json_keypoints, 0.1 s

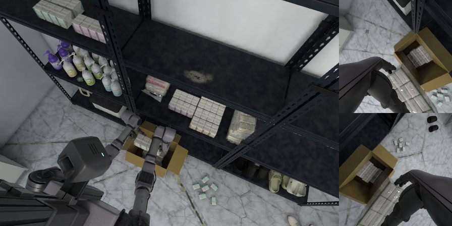R 532 -74 741, -17 72 -67, -17 -69 -70, 96, tips 15 -12 123, 25 98 126, 5 106 124, -11 40 66, -27 37 59. L 532 69 742, -15 -76 -63, 18 -65 74, 96, tips 15 12 123, 26 -108 123, 5 -106 125, -11 -40 66, -27 -38 59. Base. Camera 171 -276 2152, 40 15 -91, 41 -91 3
{"right": {"points": [552.1, -161.0, 821.8, 542.2, -34.1, 782.0, 522.4, -114.2, 700.5], "thumb": [15.0, -12.2, 123.0], "index": [25.1, 97.7, 126.1], "middle": [5.0, 106.3, 124.4], "ring": [-11.3, 40.4, 66.2], "little": [-27.0, 37.5, 59.3]}, "left": {"points": [549.9, 160.5, 817.6, 542.4, 31.7, 784.3, 521.0, 107.2, 698.9], "thumb": [15.0, 12.3, 123.0], "index": [26.2, -107.7, 123.5], "middle": [5.0, -106.3, 125.4], "ring": [-11.3, -40.4, 66.1], "little": [-27.0, -37.5, 59.3]}, "base": [0.0, 0.0, 0.000]}

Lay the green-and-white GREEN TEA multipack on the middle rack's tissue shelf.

{"right": {"points": [551.9, -159.5, 841.6, 541.9, -32.3, 802.8, 522.1, -111.9, 720.7], "thumb": [15.0, -12.0, 123.1], "index": [24.2, 91.5, 127.2], "middle": [5.0, 106.2, 124.3], "ring": [-11.1, 40.0, 66.9], "little": [-26.9, 37.5, 59.2]}, "left": {"points": [549.8, 158.8, 837.9, 542.4, 29.7, 805.7, 521.1, 104.4, 719.6], "thumb": [15.0, 12.0, 123.1], "index": [26.1, -111.0, 121.7], "middle": [5.0, -100.1, 126.2], "ring": [-11.1, -39.8, 66.8], "little": [-26.9, -37.5, 59.2]}, "base": [0.0, 0.2, 0.000]}
